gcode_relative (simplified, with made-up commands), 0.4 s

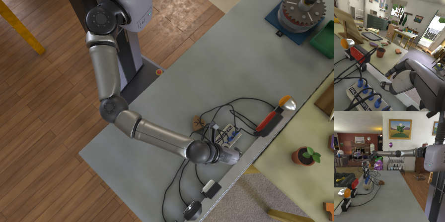R 655 -212 1020, 0 52 -86, 100 6 4, 8, tips 12 25 104, 13 53 105, 5 37 62, -8 34 55. Base. Camera 525 -453 1937, -14 23 -96, 82 57 1

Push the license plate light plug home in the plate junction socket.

G91 G1 X-3.3 Y30.6 Z-43.8 A-3.8 B1.0 C6.1 S11.0
